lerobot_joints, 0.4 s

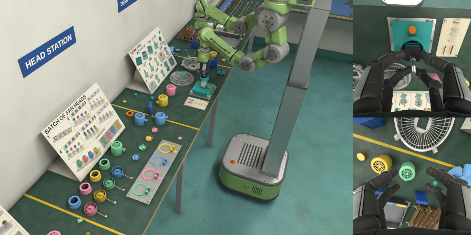R joints 11 35 1 72 127 138 98, 598 -294 151, 0 0 -100, 95 33 0, 53, tips 18 -35 147, 18 35 147, -18 34 147, -18 -35 147. L joints -16 -19 54 74 124 142 51, 442 98 138, 0 1 -100, -1 100 1, 22, tips 18 20 146, 18 -18 146, -18 -6 145, -18 3 146. Torso joints 790. Base. Camera -54 1752 1197, 28 -71 -64, -92 -39 3
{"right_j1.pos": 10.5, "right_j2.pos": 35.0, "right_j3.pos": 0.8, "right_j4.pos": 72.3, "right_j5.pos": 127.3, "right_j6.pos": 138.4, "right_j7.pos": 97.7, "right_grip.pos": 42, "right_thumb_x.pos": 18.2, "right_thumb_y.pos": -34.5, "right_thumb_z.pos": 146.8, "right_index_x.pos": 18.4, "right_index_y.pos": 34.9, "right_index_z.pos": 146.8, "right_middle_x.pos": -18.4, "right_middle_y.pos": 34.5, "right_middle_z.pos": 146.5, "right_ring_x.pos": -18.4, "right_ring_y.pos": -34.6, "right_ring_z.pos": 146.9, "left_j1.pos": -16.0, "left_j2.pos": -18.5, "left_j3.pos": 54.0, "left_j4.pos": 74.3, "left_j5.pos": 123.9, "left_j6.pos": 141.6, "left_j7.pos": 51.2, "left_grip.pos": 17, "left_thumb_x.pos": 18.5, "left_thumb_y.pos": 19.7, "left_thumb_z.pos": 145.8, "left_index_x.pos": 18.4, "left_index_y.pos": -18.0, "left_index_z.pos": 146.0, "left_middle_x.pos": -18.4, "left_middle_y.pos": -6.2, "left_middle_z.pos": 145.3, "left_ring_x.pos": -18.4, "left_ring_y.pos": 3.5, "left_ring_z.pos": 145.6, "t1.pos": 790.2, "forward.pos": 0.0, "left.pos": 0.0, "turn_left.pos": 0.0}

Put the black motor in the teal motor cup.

{"right_j1.pos": 10.5, "right_j2.pos": 35.0, "right_j3.pos": 0.8, "right_j4.pos": 72.2, "right_j5.pos": 127.3, "right_j6.pos": 138.4, "right_j7.pos": 97.7, "right_grip.pos": 42, "right_thumb_x.pos": 18.2, "right_thumb_y.pos": -34.8, "right_thumb_z.pos": 146.8, "right_index_x.pos": 18.4, "right_index_y.pos": 34.5, "right_index_z.pos": 147.1, "right_middle_x.pos": -18.4, "right_middle_y.pos": 34.8, "right_middle_z.pos": 146.6, "right_ring_x.pos": -18.4, "right_ring_y.pos": -35.0, "right_ring_z.pos": 146.9, "left_j1.pos": -15.9, "left_j2.pos": -18.3, "left_j3.pos": 53.2, "left_j4.pos": 74.6, "left_j5.pos": 124.6, "left_j6.pos": 140.9, "left_j7.pos": 51.8, "left_grip.pos": 5, "left_thumb_x.pos": 18.5, "left_thumb_y.pos": -2.0, "left_thumb_z.pos": 136.3, "left_index_x.pos": 18.4, "left_index_y.pos": 13.3, "left_index_z.pos": 129.9, "left_middle_x.pos": -18.4, "left_middle_y.pos": 22.4, "left_middle_z.pos": 127.2, "left_ring_x.pos": -18.4, "left_ring_y.pos": -26.0, "left_ring_z.pos": 125.6, "t1.pos": 790.2, "forward.pos": 0.0, "left.pos": 0.2, "turn_left.pos": 0.0}
